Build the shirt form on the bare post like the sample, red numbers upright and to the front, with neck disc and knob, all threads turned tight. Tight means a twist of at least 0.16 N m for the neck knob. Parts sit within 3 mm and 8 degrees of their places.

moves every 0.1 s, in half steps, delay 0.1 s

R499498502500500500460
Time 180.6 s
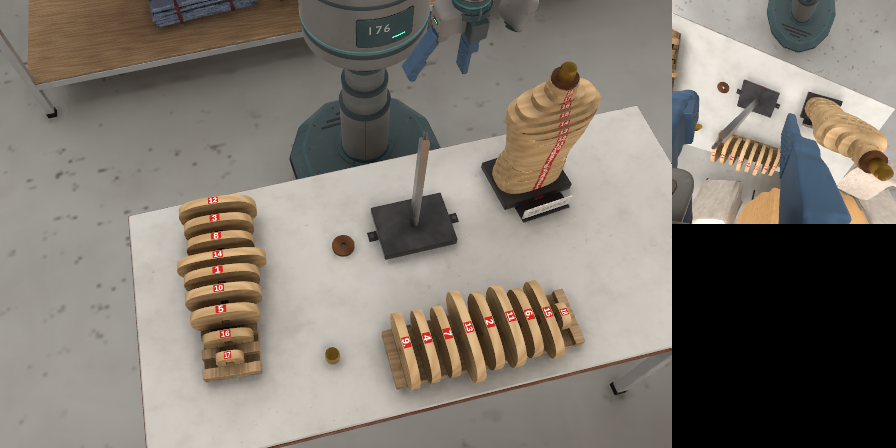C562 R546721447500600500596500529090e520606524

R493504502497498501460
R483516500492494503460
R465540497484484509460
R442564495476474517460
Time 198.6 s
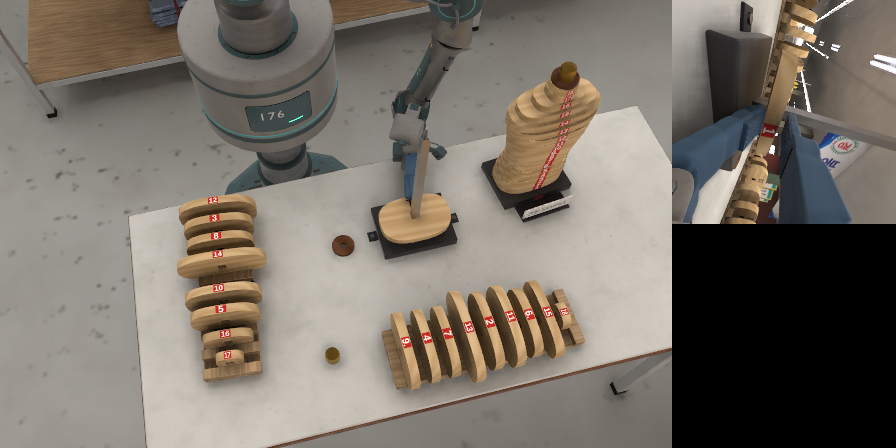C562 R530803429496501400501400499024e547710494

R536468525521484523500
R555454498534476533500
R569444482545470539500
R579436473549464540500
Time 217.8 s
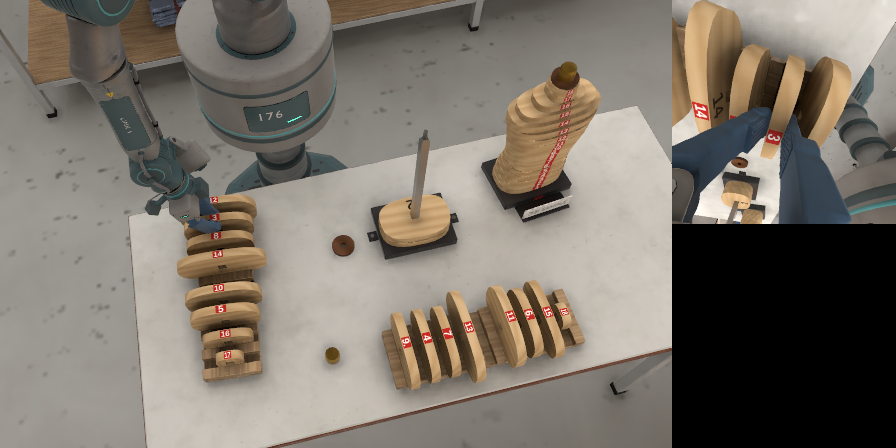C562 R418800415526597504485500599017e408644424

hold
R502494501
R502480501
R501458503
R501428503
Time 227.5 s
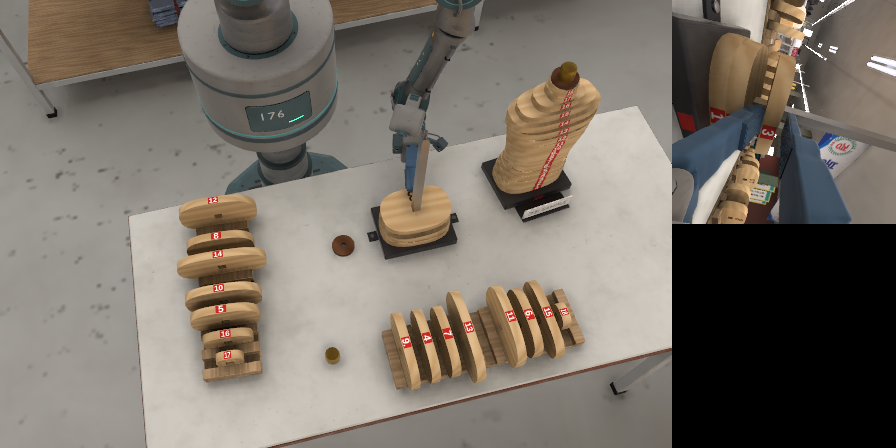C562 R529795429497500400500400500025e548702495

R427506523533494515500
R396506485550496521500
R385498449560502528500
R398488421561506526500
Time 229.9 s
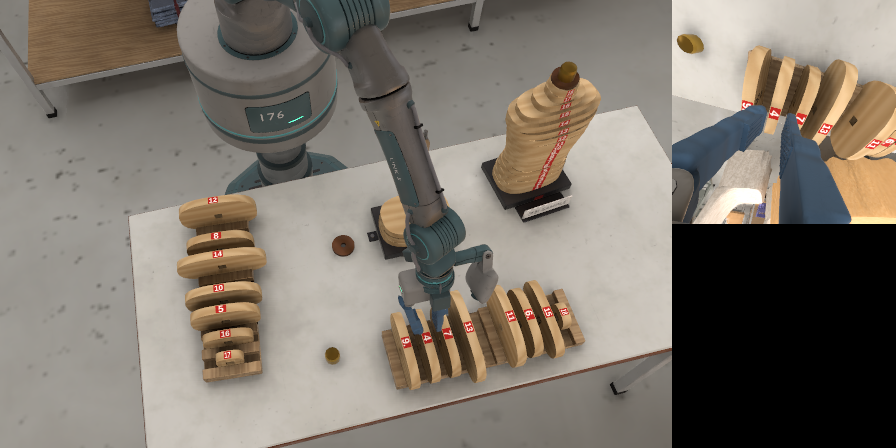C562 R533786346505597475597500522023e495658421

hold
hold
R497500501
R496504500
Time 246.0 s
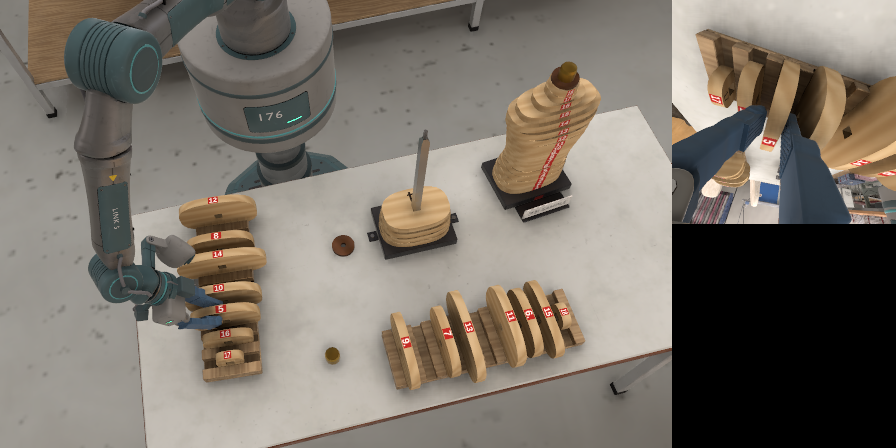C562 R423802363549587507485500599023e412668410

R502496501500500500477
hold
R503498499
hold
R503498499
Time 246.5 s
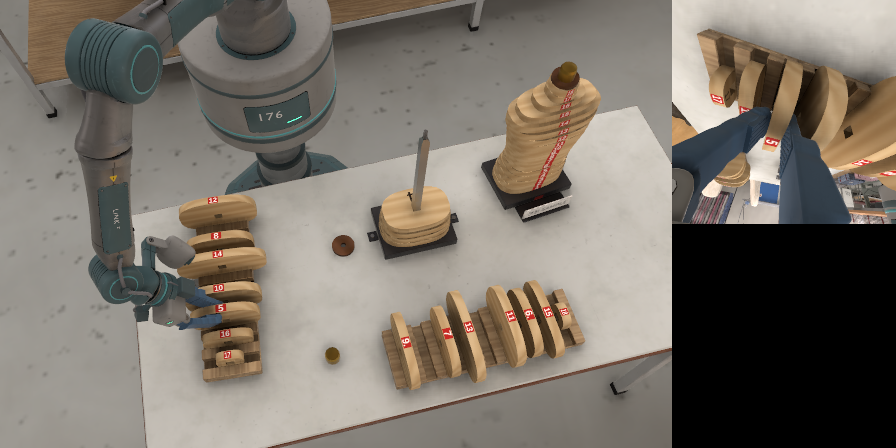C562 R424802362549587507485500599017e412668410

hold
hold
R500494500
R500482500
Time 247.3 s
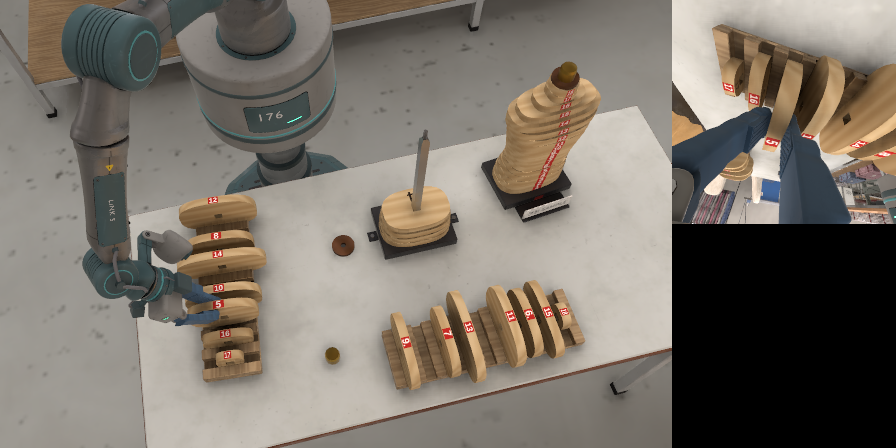C562 R424789362550586506486501599017e413659413

R554394500500516478500
R582398500501524464500
R602398497501532453500
R613398497501538447500
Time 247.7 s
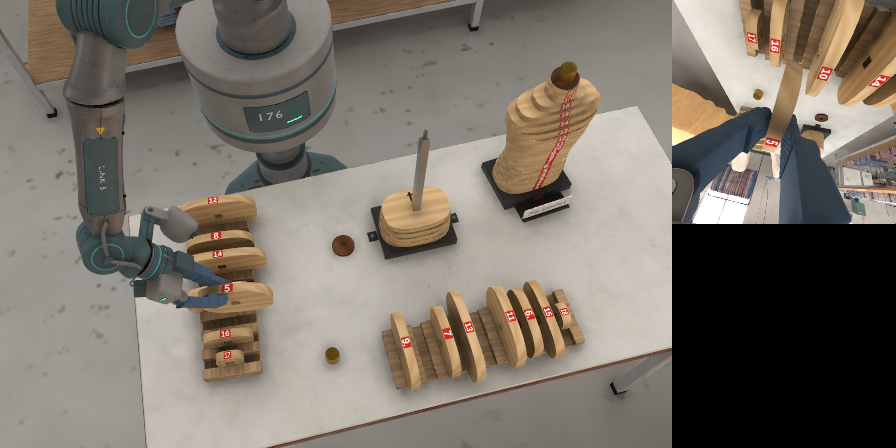C562 R439769361568573496503502600017e416646419

R615394496502540445500
R615392497503540443500
R613392497505540442500
R610392500507540443500
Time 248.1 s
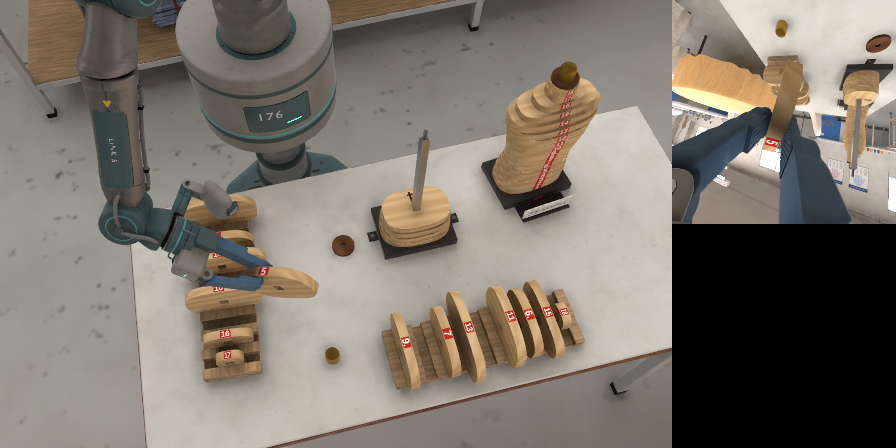C562 R463747360586544475531493595017e422637423

R609392502507540443500
R608392504507540445500
R606392505508538447500
R603392510507538449500
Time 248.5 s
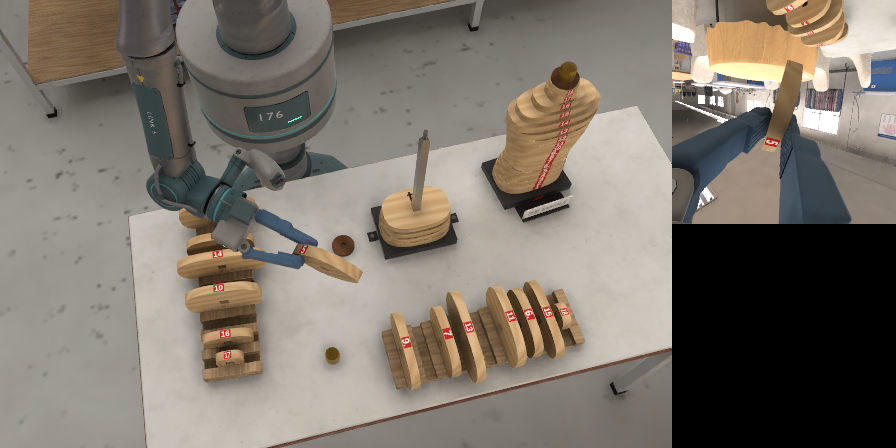C562 R485725360587512451550472582017e435630427

R603396517504536450500
R605400524502536451500
R603402527501536453500
R602408540501536453500
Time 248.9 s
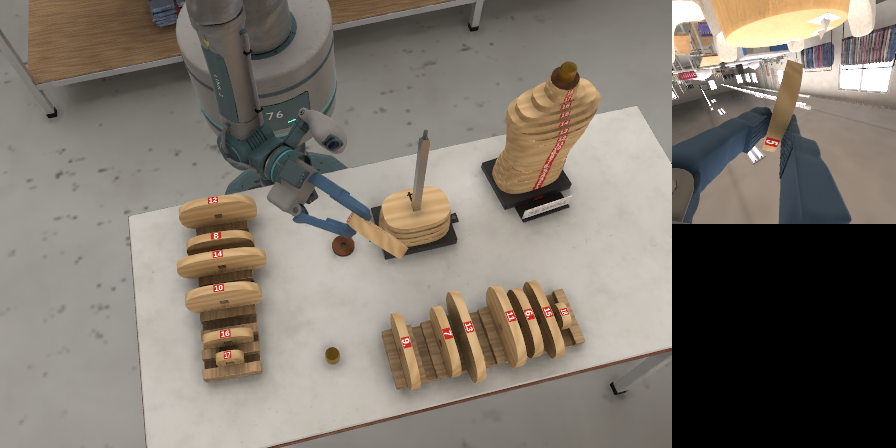C562 R506705364571487430557451566017e457622435

R598416551501536453500
R591434563502538451500
R581452572504538452500
R568476584508536452500
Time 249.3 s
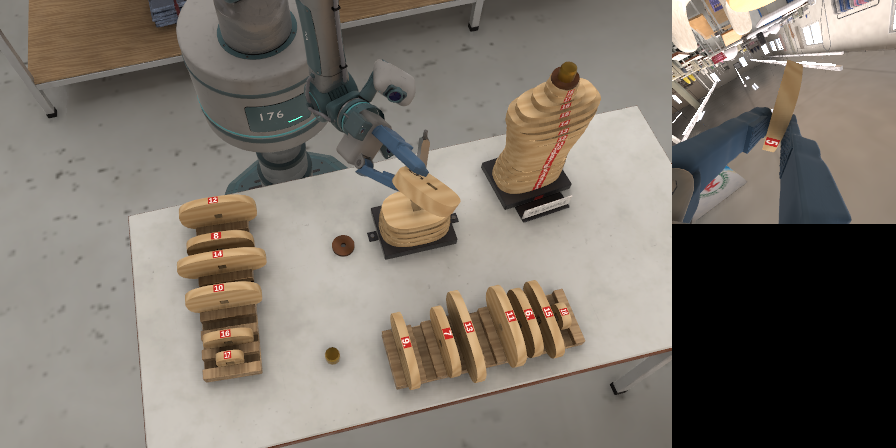C562 R525691375542470414553431550017e483619451

R553498596513536451500
R537526609518538449500
R523550616520538448500
R509572620523538451500
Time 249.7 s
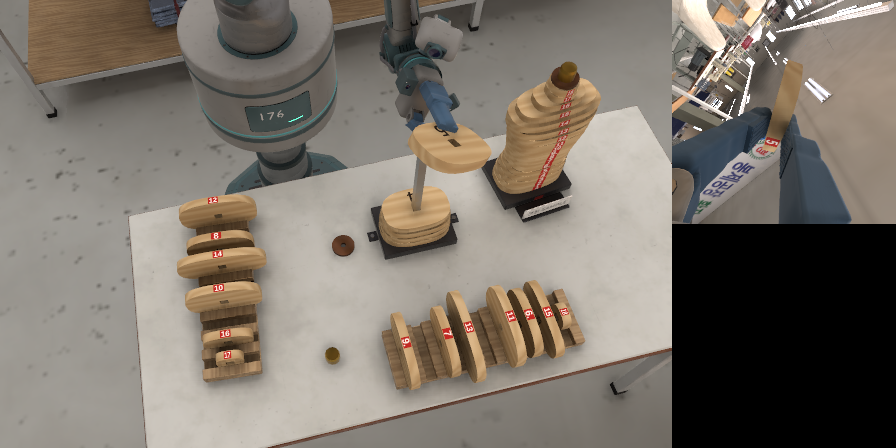C562 R534695396507472404534410528017e506622471

R498586615527536453500
R488590609526534456500
R483588599524530460500
R486572574518524471500
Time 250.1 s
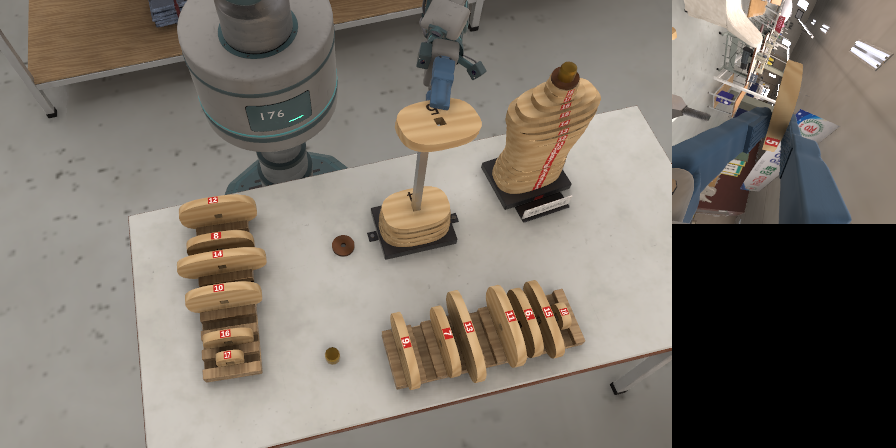C562 R532713419479492403509401506017e518629488

R490548548512516481500
R494524521506508490500
hold
hold
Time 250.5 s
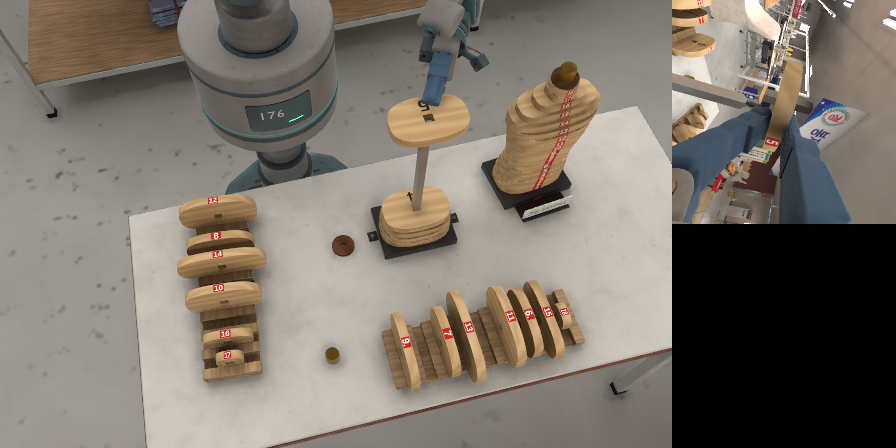C562 R531720425471500404500400500017e520631492

R497498501500500500500
hold
R497500501
R497502501
R497506501
R496510500
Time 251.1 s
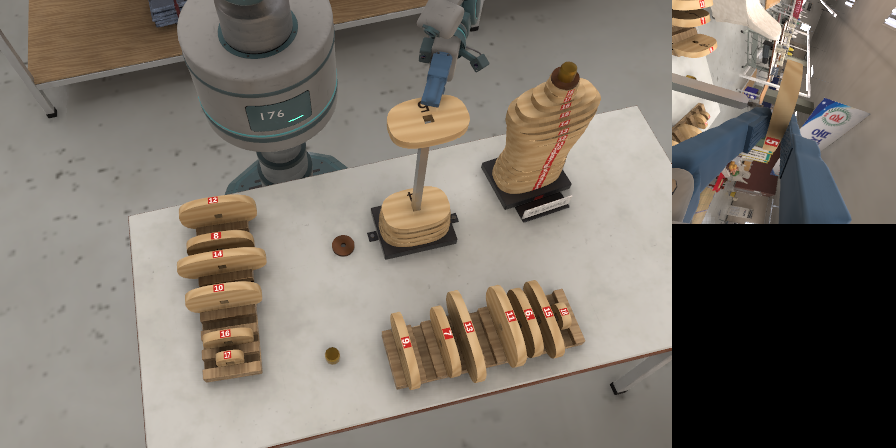C562 R531721425471500404500400500017e521631492

R496516500
R496522500
R497528503
R497532503
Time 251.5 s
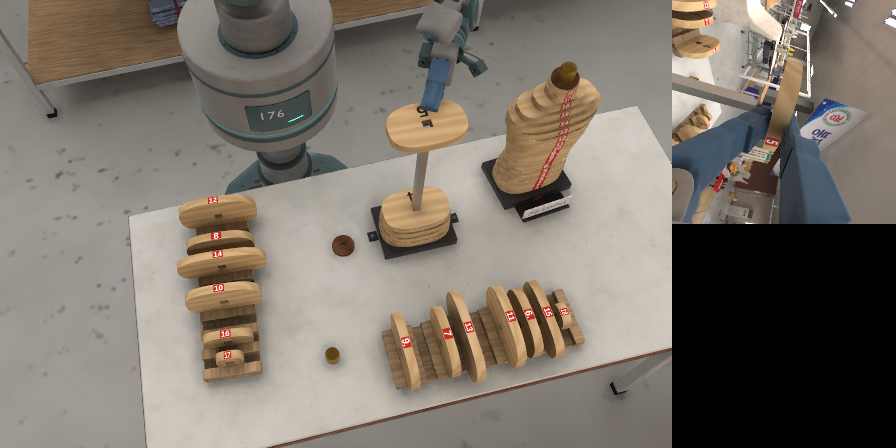C562 R531725425471500404500400500017e525635491

R497534501
R497542501
R497560501
R497578501
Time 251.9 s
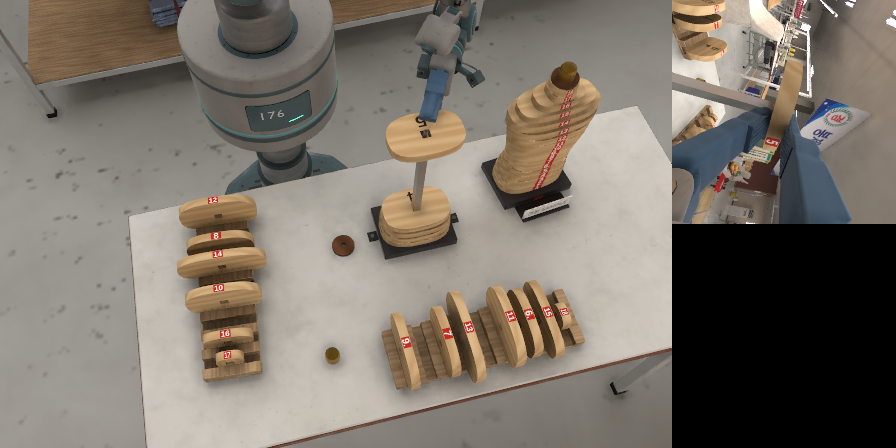C562 R531734425471500404500400500017e531644490

R498592499
R497600501
R497606501
R497606501
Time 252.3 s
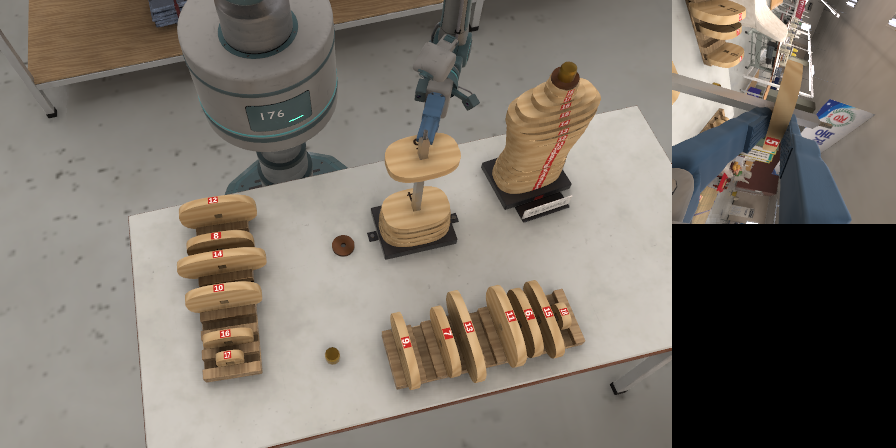C562 R531754425470499404500400501017e541664489

R497604501
R497600501
R497588501
R497570501
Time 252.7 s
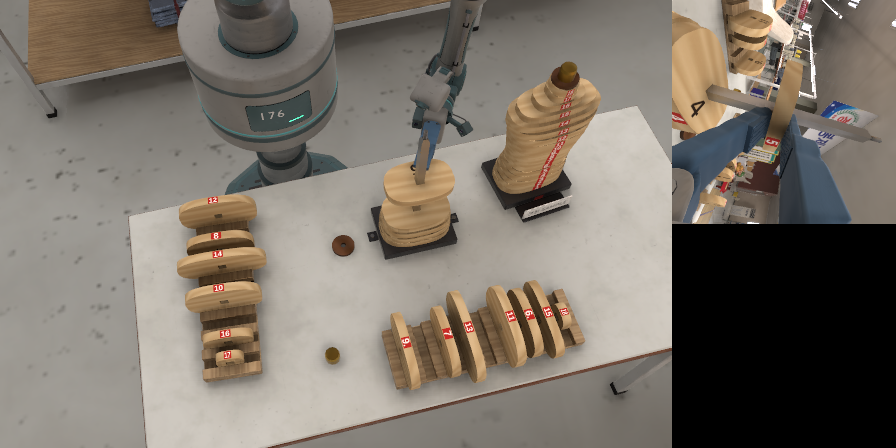C562 R531776425471499404500400501017e546684488

R497546501
R497528501
R497512501
hold
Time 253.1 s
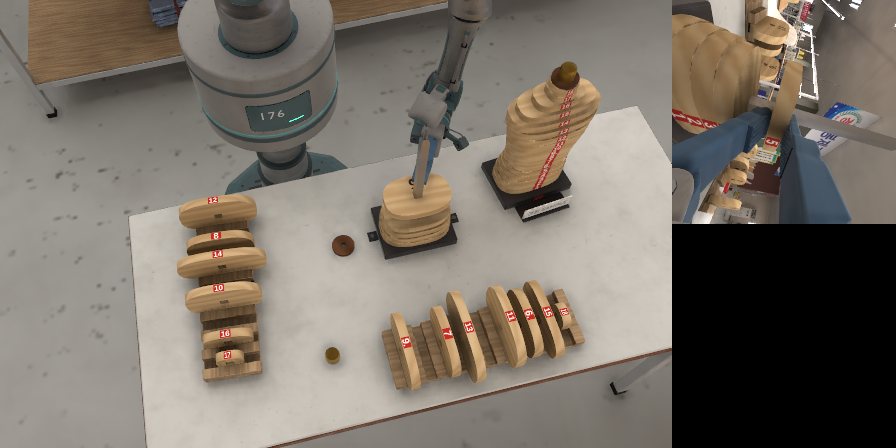C562 R531786425471500404500400500017e547692488

hold
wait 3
R496496500
hold
hold
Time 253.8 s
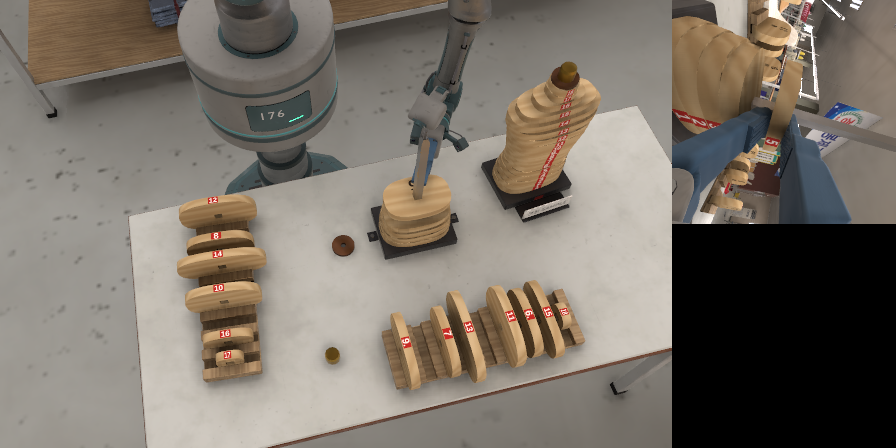C562 R531786425471500404500400500017e547691488

R496496500500500500510
R496496500500500500506
hold
hold
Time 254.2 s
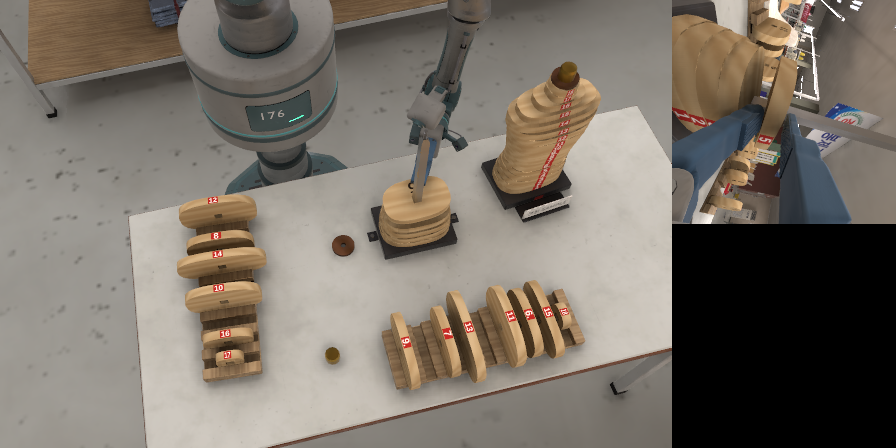C562 R531786425471500404500400500027e547691488

hold
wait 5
R499494502
R501494509
R505494519
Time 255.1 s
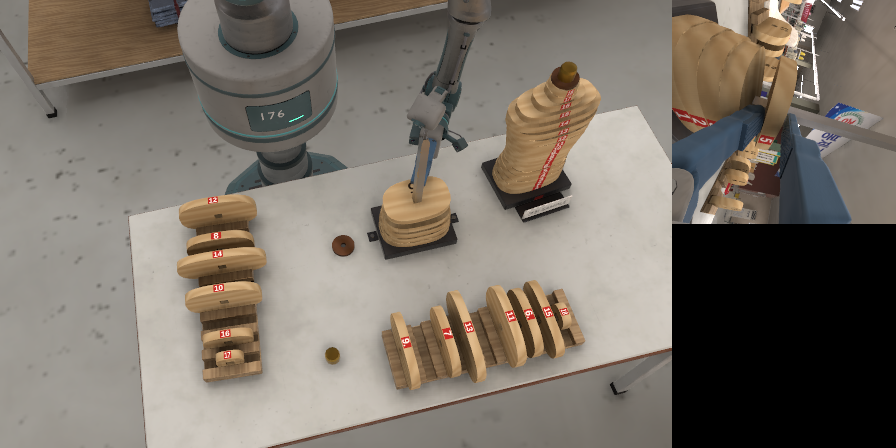C562 R531786425471500404500400500026e547691489

R510494536501500503500
R516490547504498506500
R525478540517490517500
R530466522530482527500
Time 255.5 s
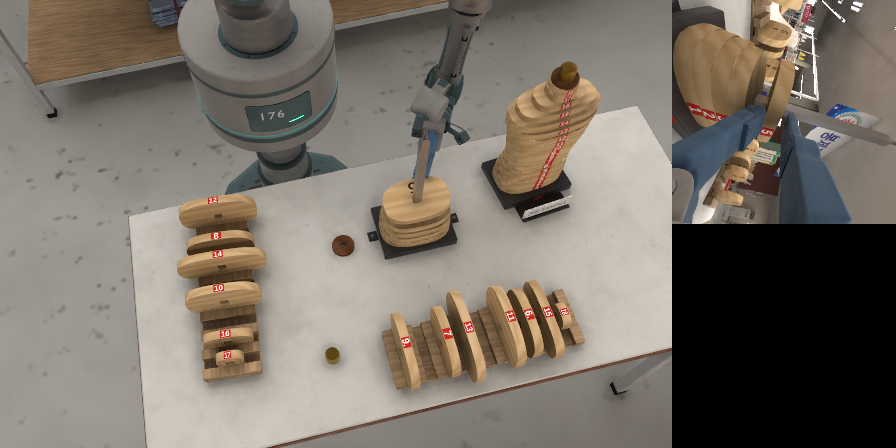C562 R534785432473501404503400498023e547688497

R533458502544476536500
R537454489550472543500
R537454478551470546500
R536458469551468546500
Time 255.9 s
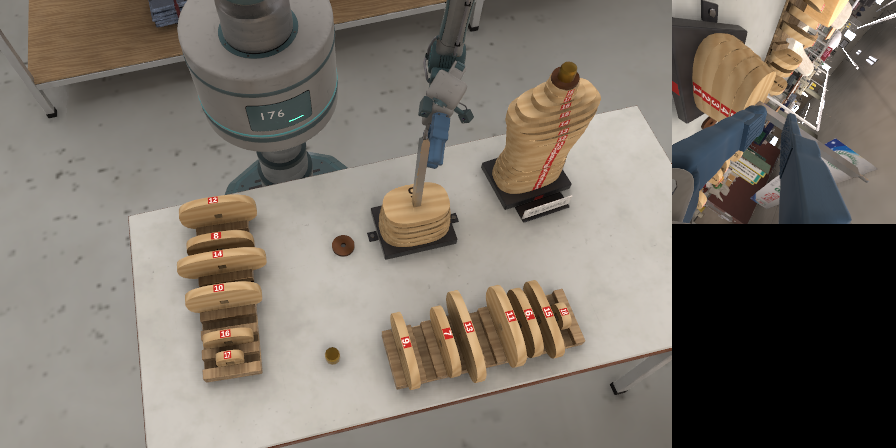C562 R542776432487526404533410471023e541662494

R536464456551466546500
R537468444552464544500
R537478427547462544500
R540486415545460543500
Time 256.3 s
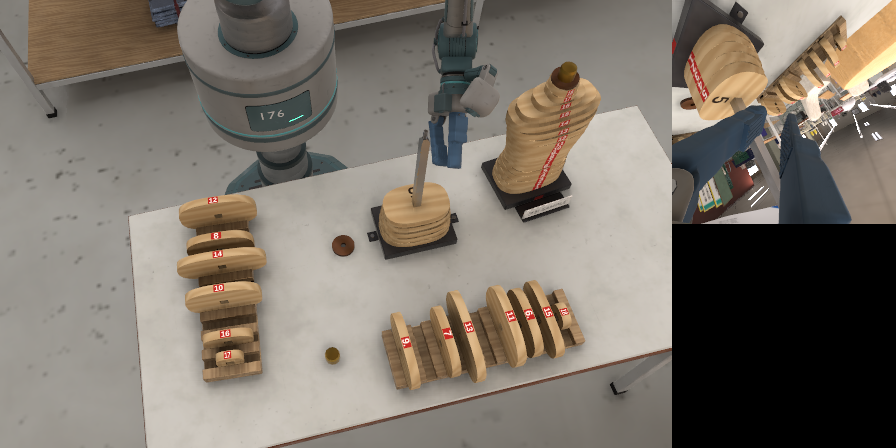C562 R550770422495556418567440455023e526640479

R542500403540456541500
R548506394535452537500
R550516389530452533500
R554522388525452529500
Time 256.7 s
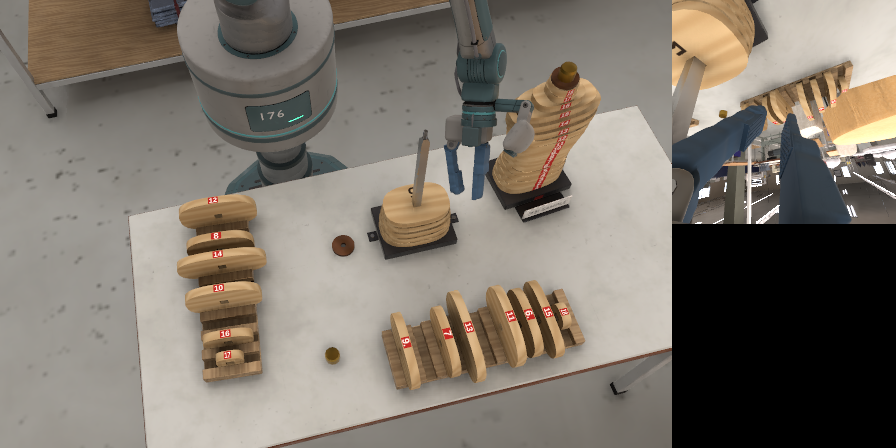C562 R559770401499576435592475469023e519639462

R558532390518452524500
R564536392515454521500
R566540397511456515500
R567540404508456512500
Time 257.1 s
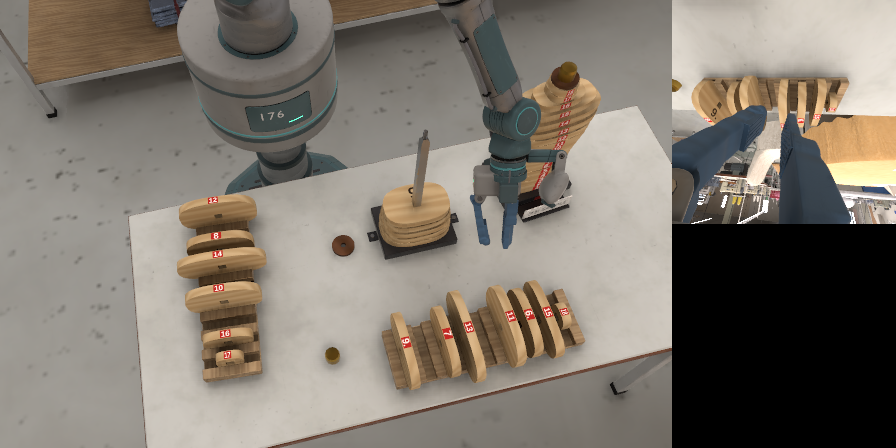C562 R572777377504584446600495499023e519653447

R557534426505464508500
R540524451503474503500
R521512478502486501500
R505504493
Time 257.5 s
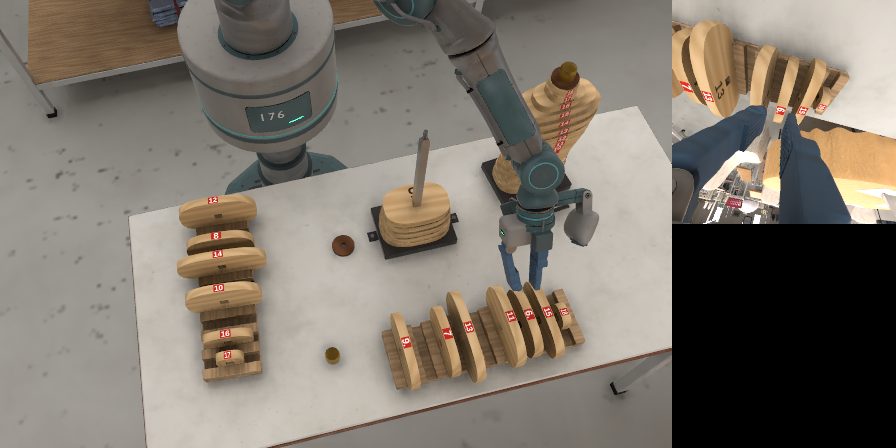C562 R582783362511587451598500521023e520665440

hold
hold
hold
R499498504
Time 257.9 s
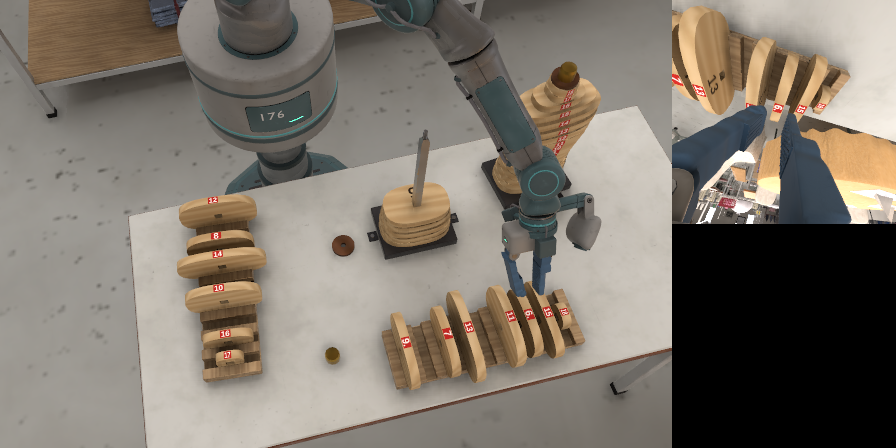C562 R583784362511587451598500522023e520665440

R498498506
hold
R497498503
hold
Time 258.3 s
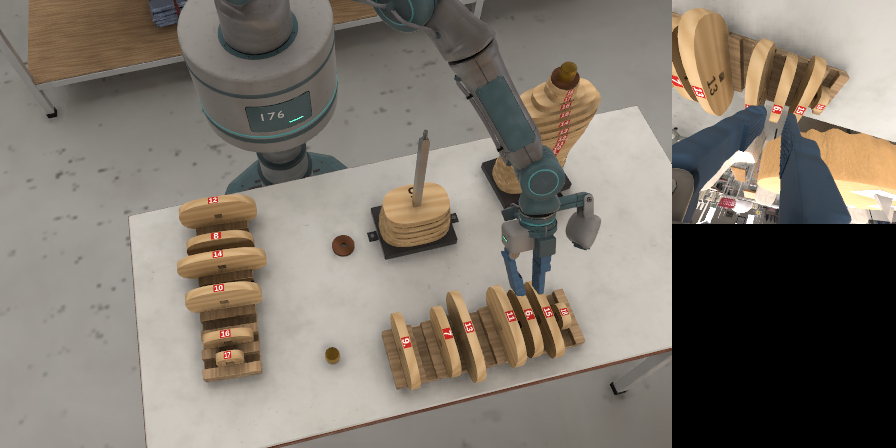C562 R583784362511587451598500522023e520665440

hold
R497498501
R497500501
R500506500
R501510498
R499516497
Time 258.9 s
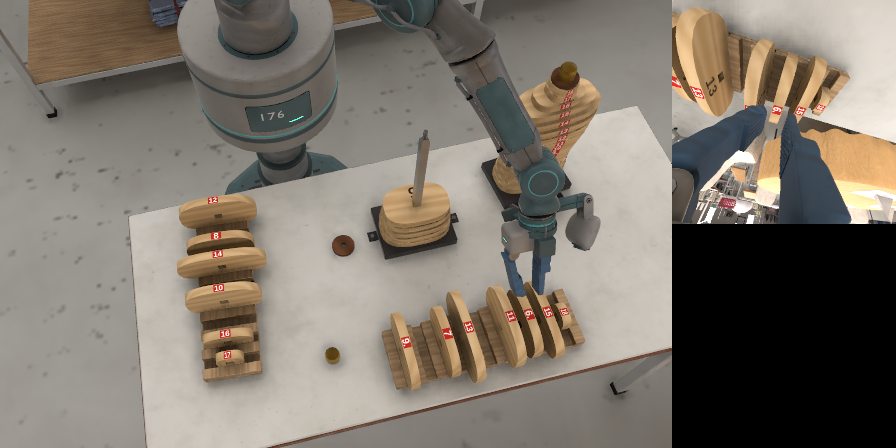C562 R583785362511587451598500522023e521667440

R498522495
R500528494
R500530494
R498532493
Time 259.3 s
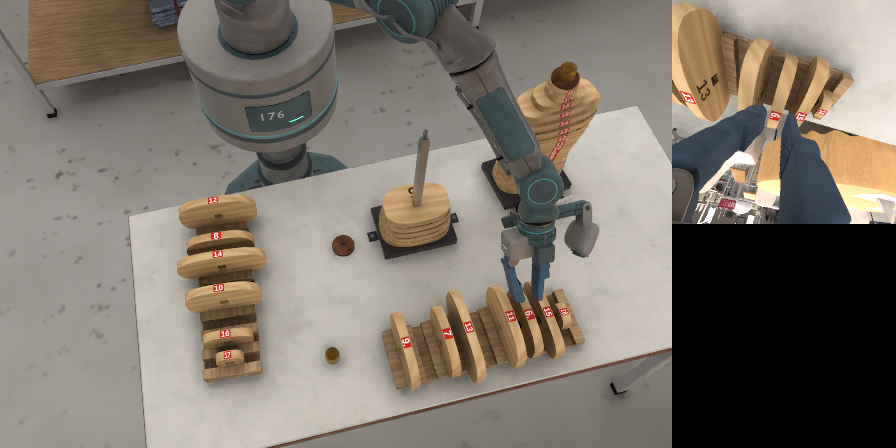C562 R583791361511587452598500522023e522672438

R499530491498500499500
R498532493
R500530494
R500522496
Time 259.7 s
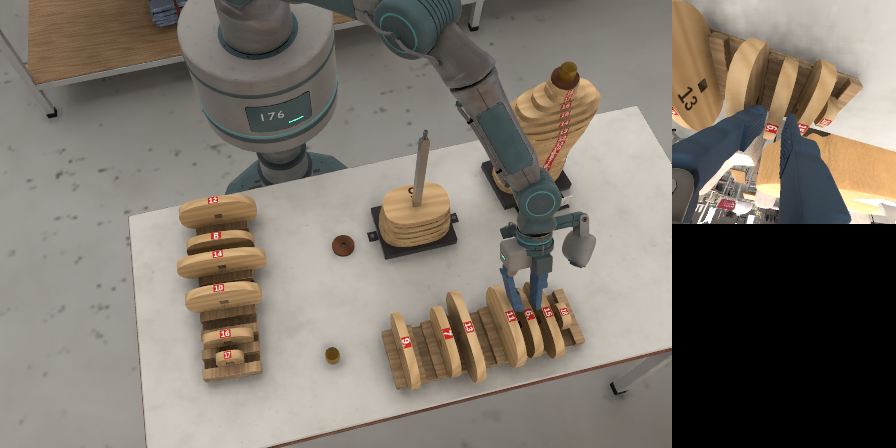C562 R584798359511587451598500522023e523679437

R499514497
hold
hold
hold
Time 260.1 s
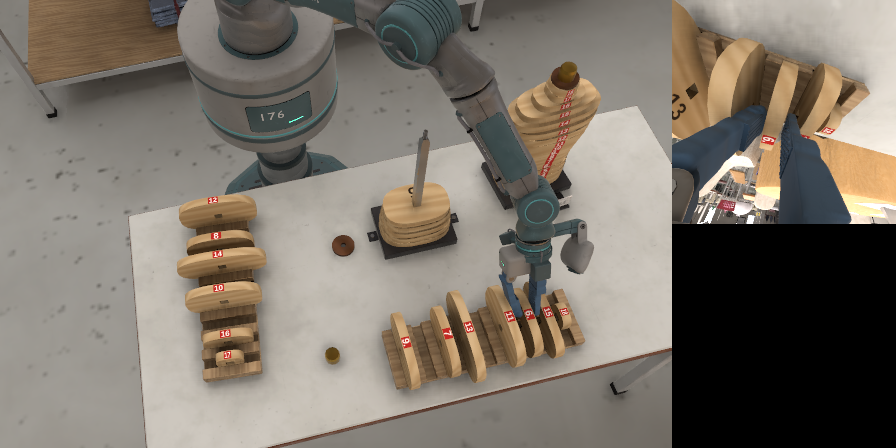C562 R584801358511586451598500522023e523682436

hold
hold
R496496500
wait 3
R497496501500500500477
hold
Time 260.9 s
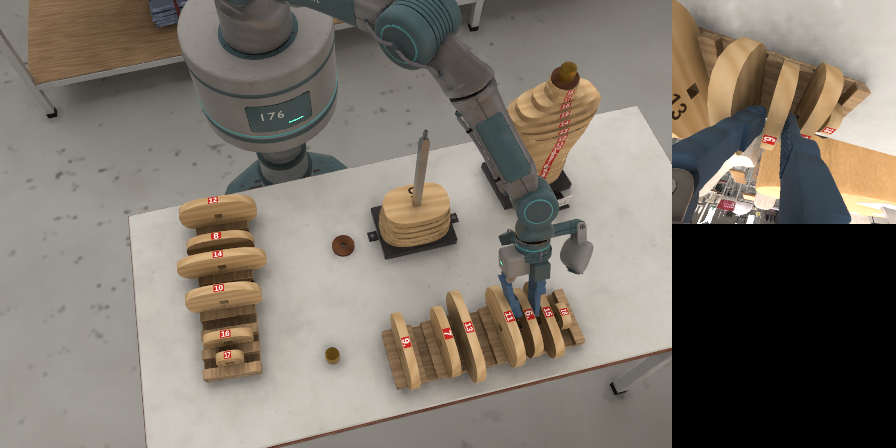C562 R584801358511586451598500522023e523682436

R495496502
hold
hold
hold
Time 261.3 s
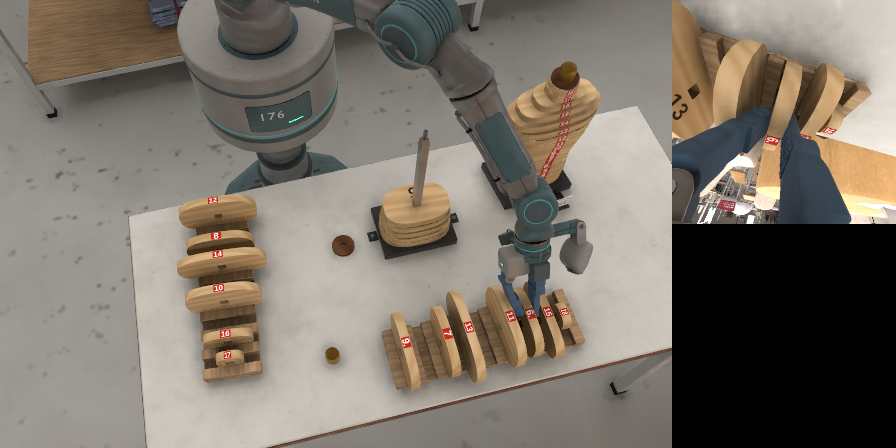C562 R584801358511587451598500522017e523681436

R497496501
hold
R496496500
hold
hold
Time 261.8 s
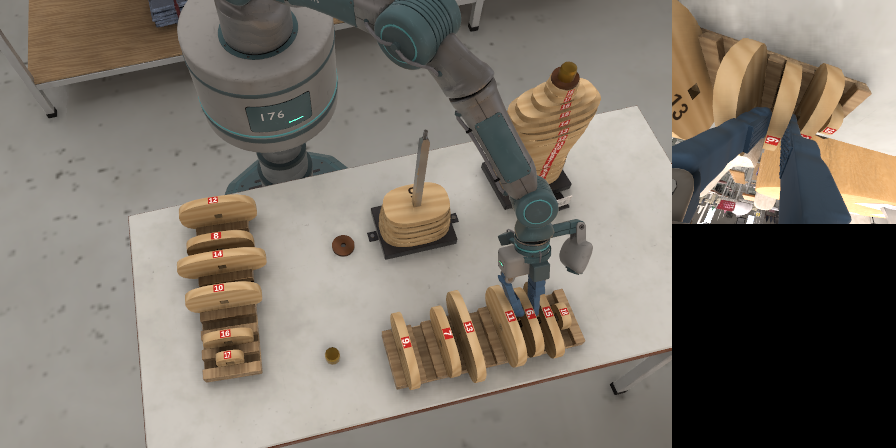C562 R583801358511587451598500522017e523681436

hold
R496488500
R496472500
R497444501
R497414503
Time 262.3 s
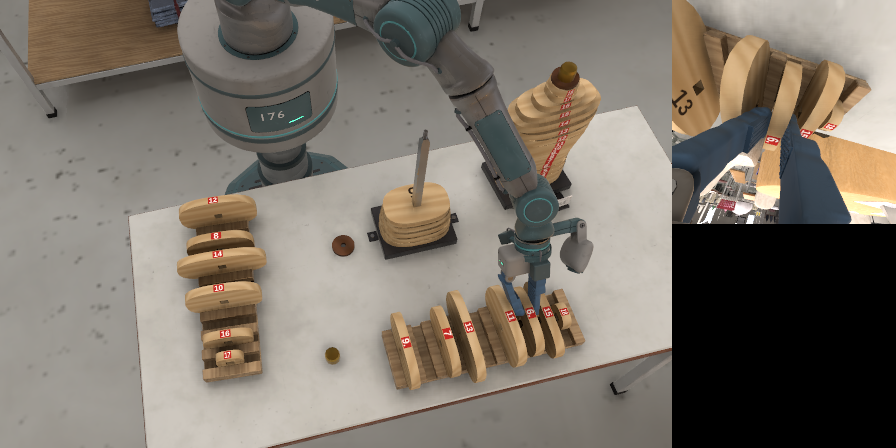C562 R583796357511586451598500522017e522677436

R498392506500502500500
R495384509498506499500
R490386515495514496500
R483392528490524494500
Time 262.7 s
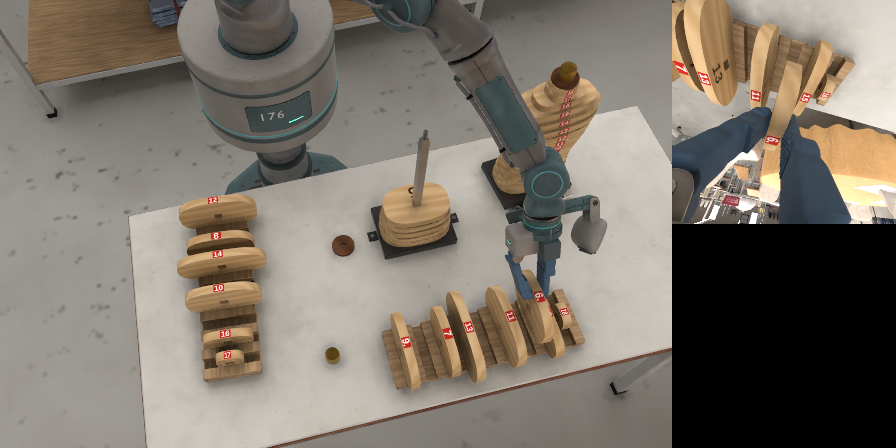C562 R582774359510586449598499517017e518660441

R475398542483534489500
R467404556476544484500
R459408568472550478500
R451408575468552472500
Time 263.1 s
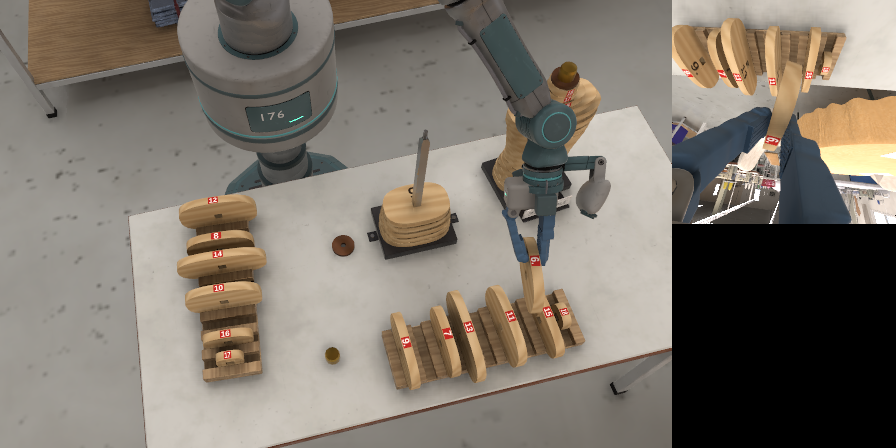C562 R577755369503576435599488490017e516642453

R445406581466552467500
R439406590463550464500
R433408594458550460500
R429412599455548457500
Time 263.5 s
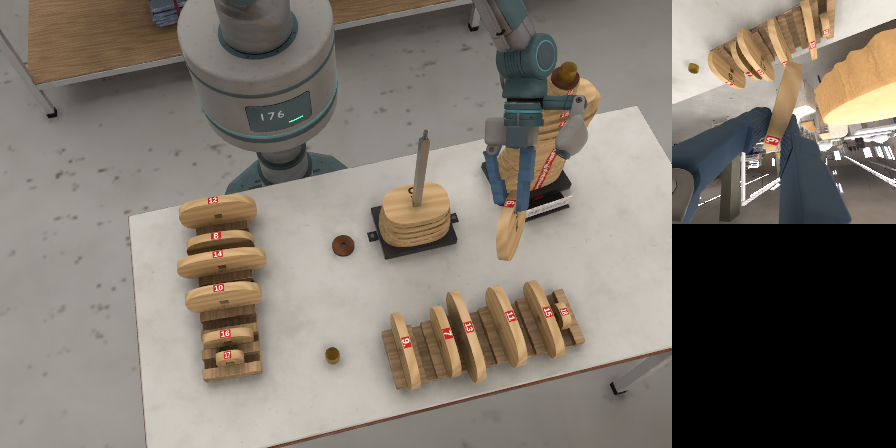C562 R565736388495558418583457464017e511628469

R427420600452544453500
R423428599451540451500
R422438596449536450500
R419450591449534450500
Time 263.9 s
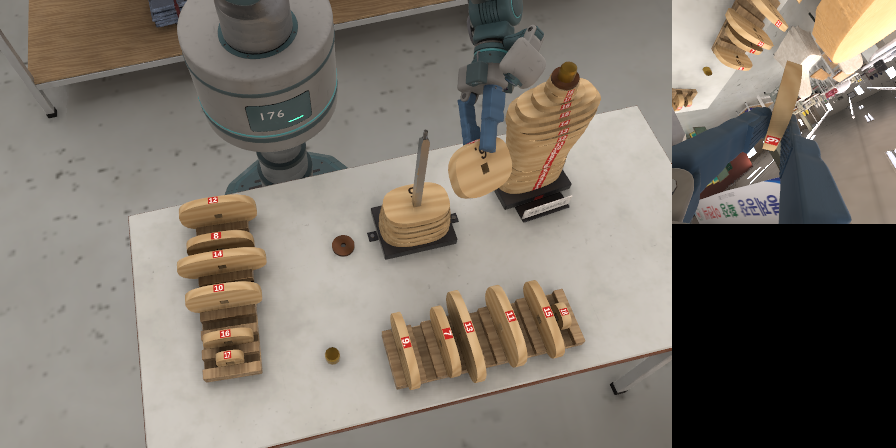C562 R550721408486531406550420466017e509622483

R419466587447532449500
R422486573449528448500
R430502559455522450500
R447512537466516461500
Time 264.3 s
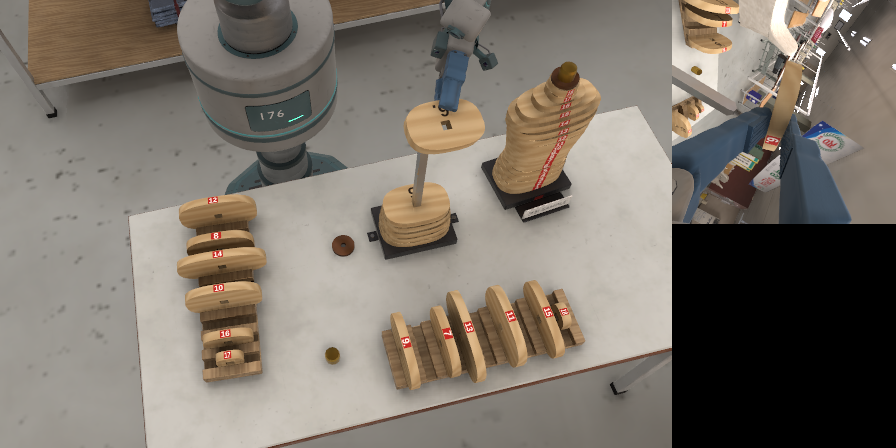C562 R535718423475506403512401491017e516626491

R466512521478510474500
R482508508490504487500
R492502503498502495500
hold
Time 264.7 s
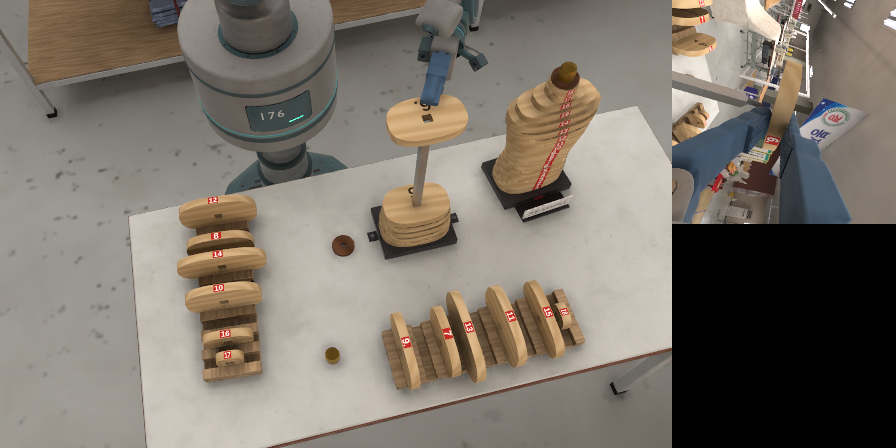C562 R531720426471500404500400500017e520630492

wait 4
R497498501
hold
hold
R497498503
R497500503
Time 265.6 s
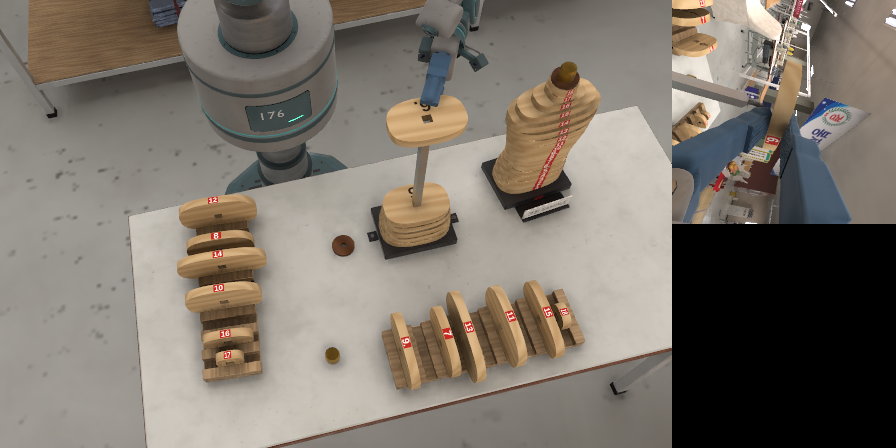C562 R531721426471500404500400500017e521631492

R497502501
R498506499
R497510501
R497518501
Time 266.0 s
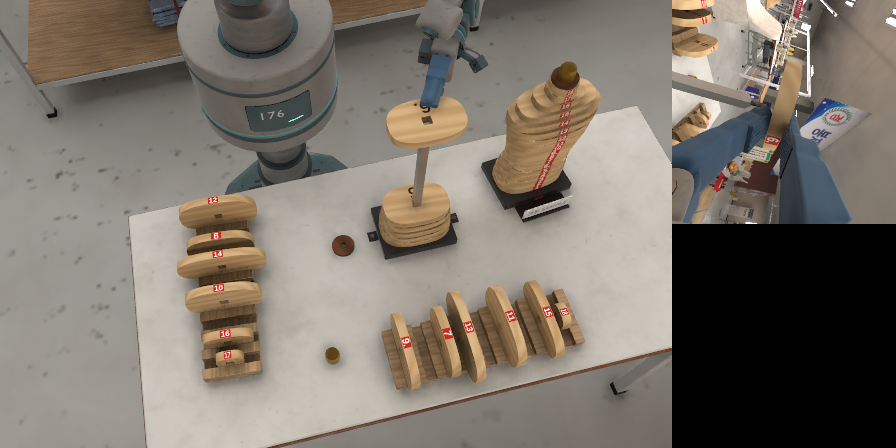C562 R531722425471500404500400500017e522632492

R497524501500498500500
R497530501
R497534501
R497542501
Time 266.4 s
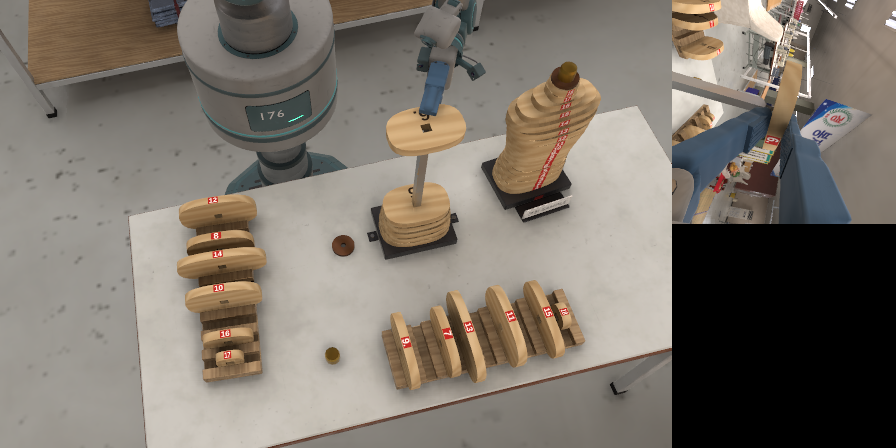C562 R531729425472500404500400500017e526637491

R497554501
R497574501
R497594501
R497606501
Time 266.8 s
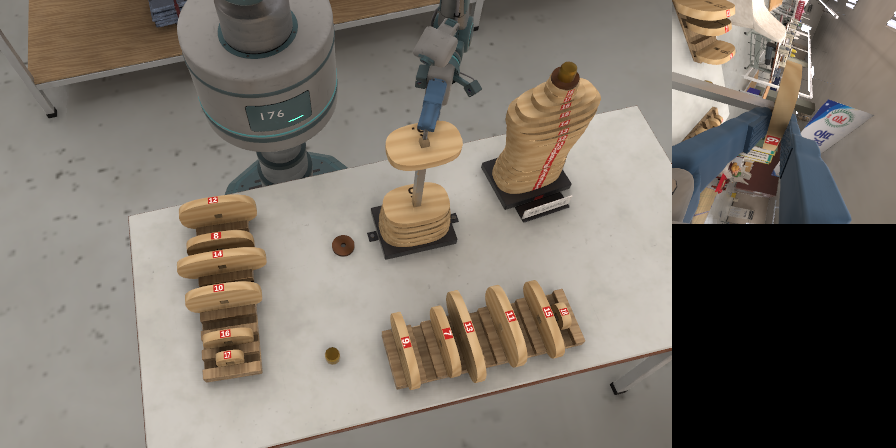C562 R531744425471500404500400500017e535651490

R497610501
R497610503
R497608501
R497596501
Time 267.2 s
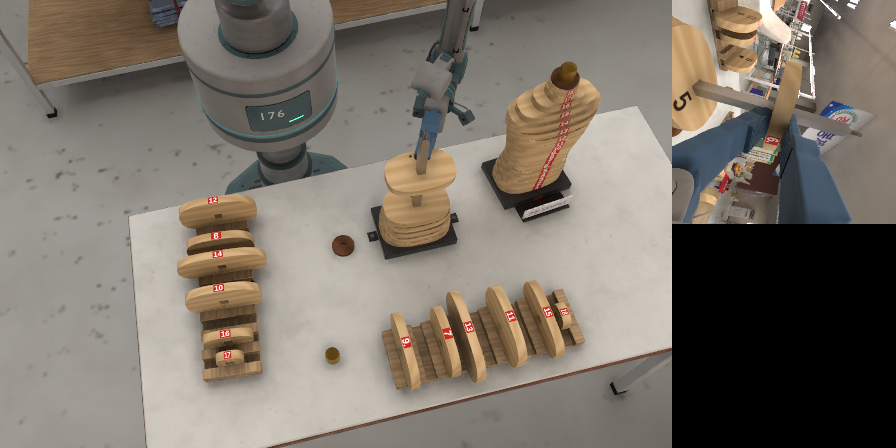C562 R531768426471499404500400501017e544674489

R496578500
R497552501
R497532501
R497514501
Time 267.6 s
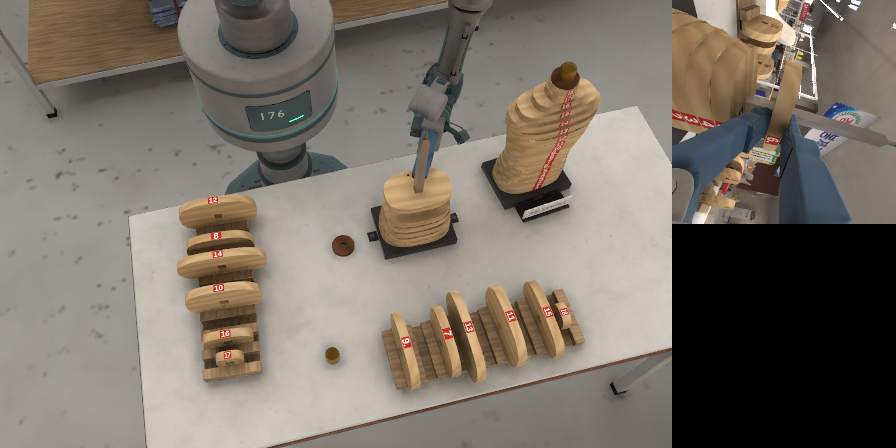C562 R531781425471500404500400500017e546686489

hold
hold
hold
hold
R497496501498500499510
